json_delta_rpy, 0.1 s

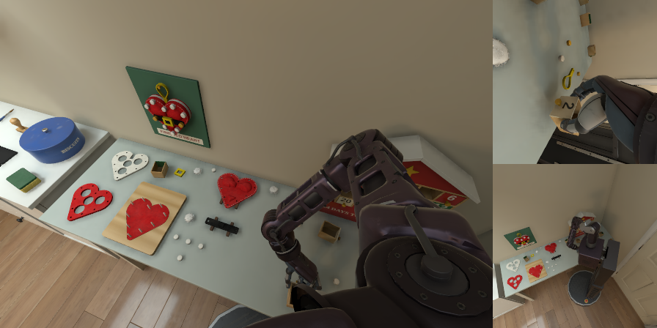R 154 -210 847, -44 37 -82, -65 -76 0, 41, tips 12 12 104, 20 65 106, 6 66 105, -8 34 49, -18 33 44. Base. Head -26 52. Camera 119 -35 1521, 56 -27 -79, -44 -90 0

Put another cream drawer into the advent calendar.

{"arm": {"position": {"x": -3.4, "y": -3.3, "z": 4.4}, "rotation": {"roll": 0.0, "pitch": 0.0, "yaw": -6.2}, "grip": 0.33}}
